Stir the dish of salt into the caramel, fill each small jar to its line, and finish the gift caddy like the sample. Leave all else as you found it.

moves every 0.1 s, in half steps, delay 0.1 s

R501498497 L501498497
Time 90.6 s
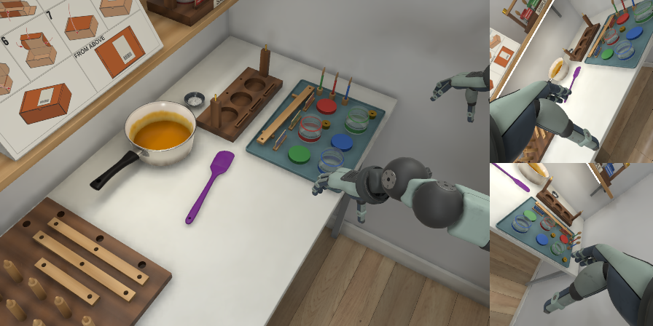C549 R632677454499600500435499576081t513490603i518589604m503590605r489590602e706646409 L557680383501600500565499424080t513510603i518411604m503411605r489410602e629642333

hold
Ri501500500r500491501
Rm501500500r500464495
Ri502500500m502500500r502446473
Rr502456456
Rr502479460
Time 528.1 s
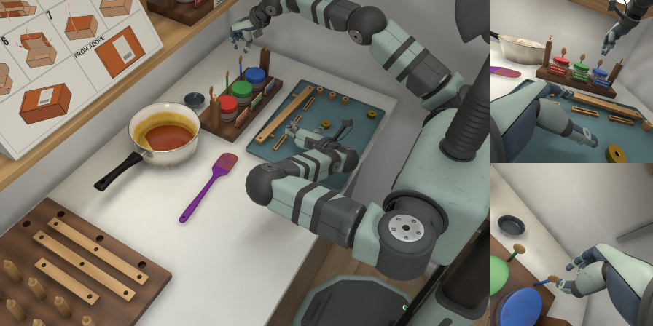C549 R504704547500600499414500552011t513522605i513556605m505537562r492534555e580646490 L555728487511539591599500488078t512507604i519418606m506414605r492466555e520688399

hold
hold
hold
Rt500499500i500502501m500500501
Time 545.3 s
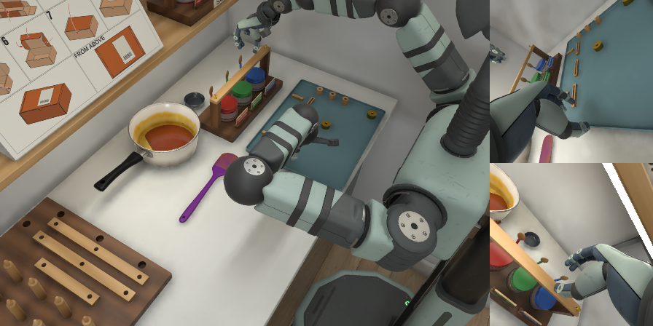C549 R509689526501600502416500554034t512516605i520562606m506562605r492534555e590624476 L542725460501600501513501401025t513487604i513435605m505463563r492466556e511659382

B504444462
B503447464
B503455468
B502467476
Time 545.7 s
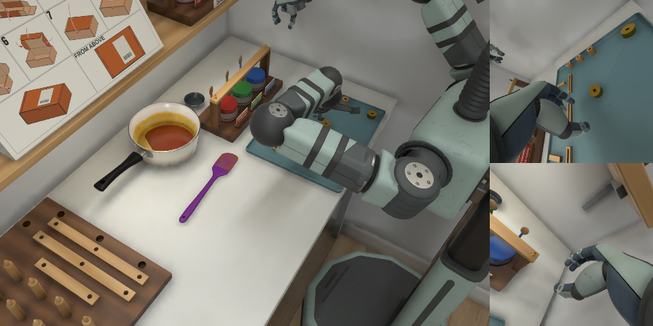C549 R540690564501600500423500564034t512516605i520562606m506562605r492534555e610624499 L565725494500600499500499400025t513487604i513435605m505463563r492466556e521659415

B501483487
hold
hold
hold
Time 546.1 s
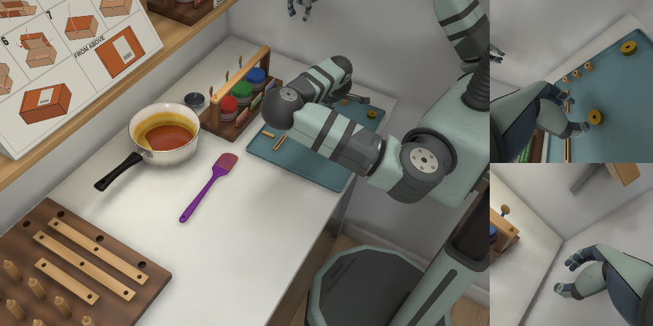C549 R549689572501600501425500566034t512516605i520562606m506562605r492534555e619624507 L571725501500600500497500400025t513487604i513435605m505463563r492466556e526659427

hold
hold
hold
hold
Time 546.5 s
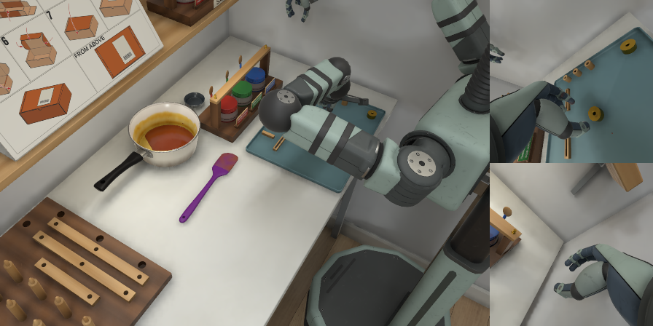C549 R548689572501600501425500566034t512516605i520562606m506562605r492534555e619624507 L571725501500600500497500400025t513487604i513435605m505463563r492466556e526659427

hold
hold
hold
L494498494
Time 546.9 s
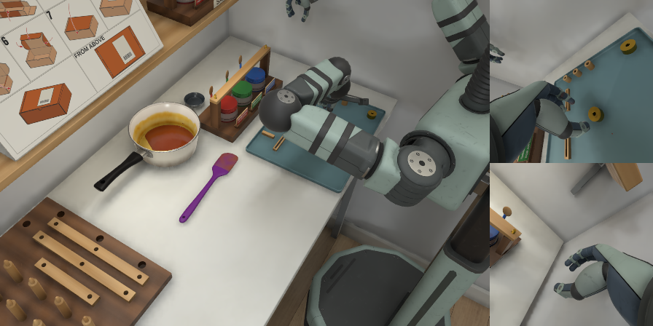C549 R548689571501600501425500566034t512516605i520562606m506562605r492534555e619624507 L570725501500600500497500400025t513487604i513435605m505463563r492466556e526659427

L490498489500498500500
L493498490
L497500495
hold
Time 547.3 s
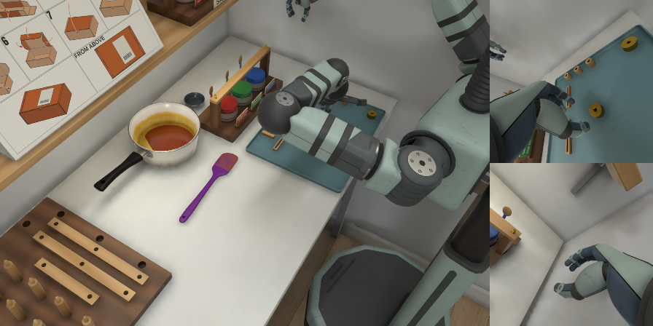C549 R548689571501600501425500566034t512516605i520562606m506562605r492534555e619624507 L569725499500600500498500400025t513487604i513435605m505463563r492466556e525659425

hold
L517528502501500502500
L529556507
L523558506
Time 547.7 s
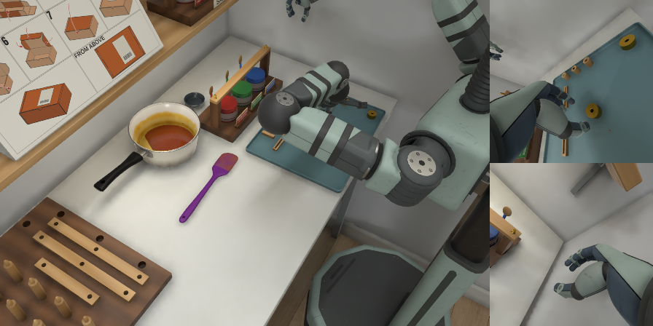C549 R548689571501600501425500566034t512516605i520562606m506562605r492534555e619624507 L571729500500600500498500400025t513487604i513435605m505463563r492466556e526660426

L510544502
L501524497
hold
hold
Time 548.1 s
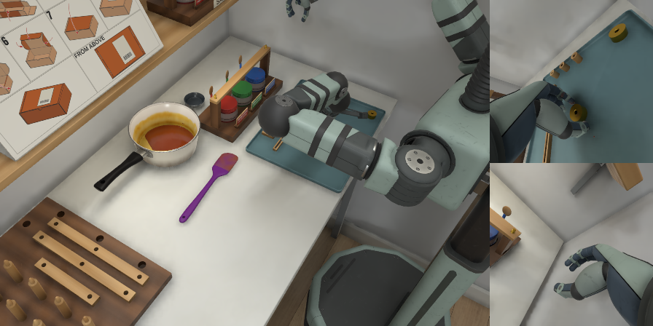C549 R548689572501600501425500566034t512516605i520562606m506562605r492534555e619624507 L573737501500600500498500400025t513487604i513435605m505463563r492466556e526666430

hold
hold
hold
hold
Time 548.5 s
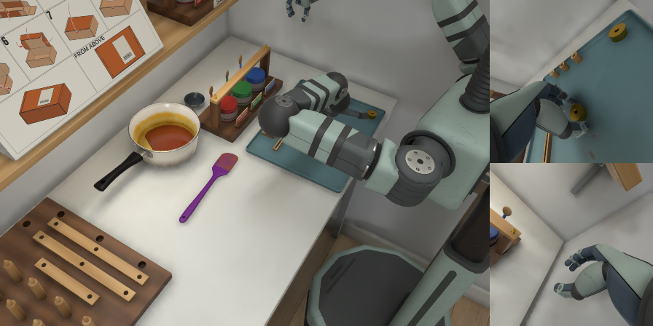C549 R548689571501600501425500566034t512516605i520562606m506562605r492534555e619624507 L572737500500600500498500400025t513487604i513435605m505463563r492466556e526666430

Rt500502499i500498499 Lt500499500
Rt500505499i500494499m500497500 Lt500496500i500504500
Rt500506500i500494500m500493501 Lt500495500i500505500
Rt500508500m500490500 Lt500495500
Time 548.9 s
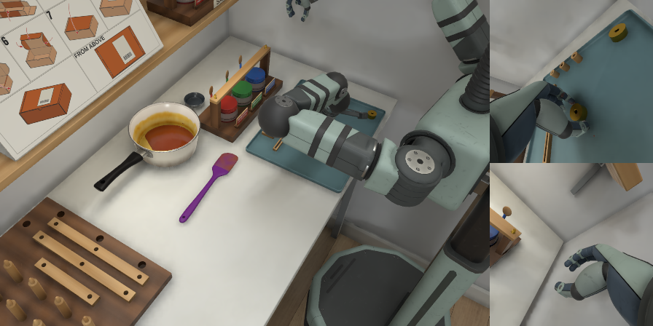C549 R548689571501600501425500566028t513519604i520559605m506561605r492534555e619624507 L572737500500600500498500400023t513485604i513436605m505463563r492466556e526666430

Rt500503500i500496500m500495500 Lt500496500i500505500
Rt500504500i500495500m500496500 Lt500496500i500505500
Rt500503500 Li500505500
Lt500496500i500505500
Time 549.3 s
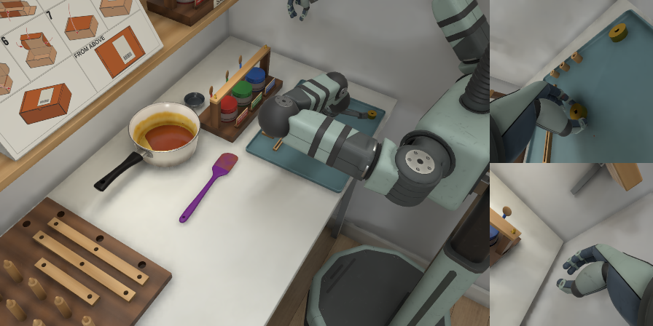C549 R548689571501600501425500566016t513524604i520553606m506553606r492534555e619624507 L572737500500600500498500400015t513481604i513442605m505463562r492466556e526666430

Rt500503499i500497499m500497499 Lt500501500i500505500
Rt501507498i500496499m499495498r500500498 Lt500497499i500504499
Rt500501500i501500500m499500500r500499500 Lt500492498i501507498m500500498r500500498
Ri500502501r500500501 Lt501487497i502510497m500500497
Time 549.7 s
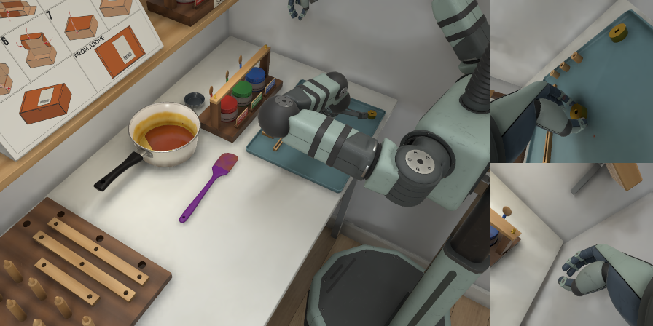C549 R548689571501600501425500566007t513529603i520549605m505549604r492534555e619624507 L572737500500600500498500400014t513481604i513444605m505463562r492466556e526666430

Rm500503501r500500501 Lr500500497
Ri500501500 Li501510497m500500497
Lm500500497r500500498
R491502487500498500500 L502488499r500500498
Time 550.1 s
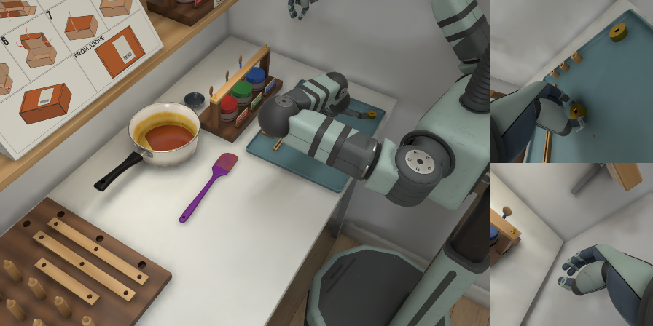C549 R548689571501600501425500566011t513528604i520552606m505552605r492534556e619624507 L572737500500600500498500400012t513479604i513445605m505463559r492466552e526666430

R472510468500494500500 L502474499m500500497r500500498e501488497
R450516445500490500500 L490456498500496500500e500476491
R436520430500486500500 L472444494500490500500m500500498r500500498e496468480
R424524420499484503500 L446440492500480500500m500500498r500499498e492466468
